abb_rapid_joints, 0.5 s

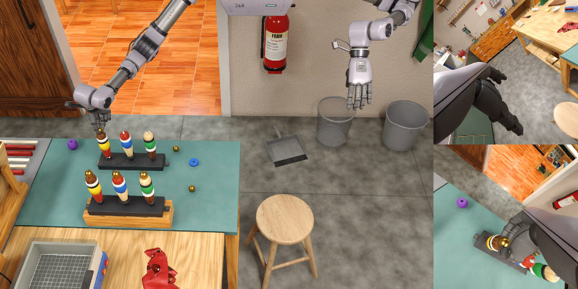R joints 24 40 59 29 -107 160, 405 -638 219, 32 -1 -95, -95 1 -32, 21, tips 14 30 124, 22 65 125, 5 67 125, -12 43 56, -28 40 51. L joints 4 74 125 -122 71 -144, 418 341 434, 0 0 -100, -100 0 0, 96, tips 15 12 123, 26 -105 124, 5 -106 125, -16 -106 122, -40 -102 103. Torso joints 801. Base. Camera 1634 5 1482, -67 -9 -73, -8 100 -5
T_ROB_R: MoveAbsJ [24.5,40.0,58.9,29.3,-106.8,160.3], vmax, fine, tool0;
T_ROB_R: g_MoveTo 21.4;
T_ROB_R: Set_thumb [13.6,29.6,123.7];
T_ROB_R: Set_index [22.1,65.4,124.6];
T_ROB_R: Set_middle [5.0,66.6,125.3];
T_ROB_R: Set_ring [-11.8,42.7,55.7];
T_ROB_R: Set_little [-27.7,39.9,51.3];
T_ROB_L: MoveAbsJ [3.5,74.2,125.2,-122.1,71.4,-144.2], vmax, fine, tool0;
T_ROB_L: g_MoveTo 96.0;
T_ROB_L: Set_thumb [15.0,12.0,123.1];
T_ROB_L: Set_index [25.9,-105.4,124.4];
T_ROB_L: Set_middle [5.0,-106.2,125.3];
T_ROB_L: Set_ring [-16.1,-106.4,121.7];
T_ROB_L: Set_little [-39.7,-102.0,103.2];
Set_torso [801.4];
Set_base [0.0,0.0,0.0];

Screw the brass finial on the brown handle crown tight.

T_ROB_R: MoveAbsJ [26.7,40.0,56.0,30.9,-107.5,167.8], vmax, fine, tool0;
T_ROB_R: g_MoveTo 6.3;
T_ROB_R: Set_thumb [19.1,46.8,118.8];
T_ROB_R: Set_index [21.6,59.2,123.2];
T_ROB_R: Set_middle [5.0,56.1,121.3];
T_ROB_R: Set_ring [-11.7,42.8,55.6];
T_ROB_R: Set_little [-27.5,39.9,51.2];
T_ROB_L: MoveAbsJ [3.7,73.9,125.2,-122.2,71.6,-144.3], vmax, fine, tool0;
Set_base [-0.1,-0.2,0.0];
